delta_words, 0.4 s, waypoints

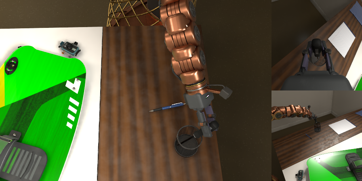R 216 921 341, 33 65 -68, -63 -39 -67, 26. Camera 1082, -1 89 46, 100 1 0

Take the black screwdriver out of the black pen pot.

R right 12 up 79 away 2 tipaway 1 ccw 1 tipright 5 close 25
